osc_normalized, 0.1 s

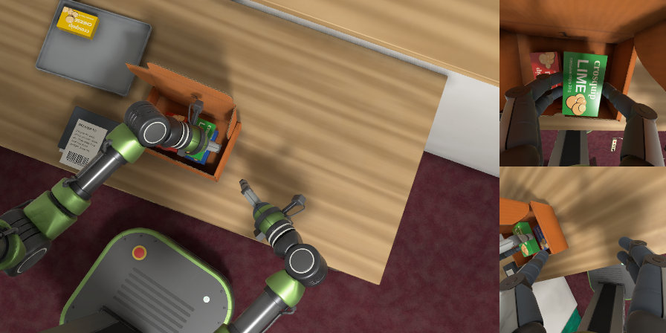R 457 -132 914, 29 38 -88, -12 -90 -42, 104, tips 0 -61 145, 12 60 147, -12 60 147. L 500 83 873, 20 4 -98, 18 -98 0, 52, tips 0 35 145, 12 -34 146, -12 -34 146. Base. Camera 326 -180 2309, 13 8 -99, 56 -83 0

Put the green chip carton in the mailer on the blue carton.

[0.000, 0.000, 0.000, 0.000, 0.000, 0.000, -0.66, 0.000, 0.000, 0.000, 0.000, 0.000, 0.000, 0.000, 0.000, 0.000, 0.004, -0.002, -0.057, 0.000, 0.000, 0.000, 0.41, 0.000, 0.000, 0.000, 0.000, 0.000, 0.000, 0.000, 0.000, 0.000, 0.000, 0.000, 0.000]
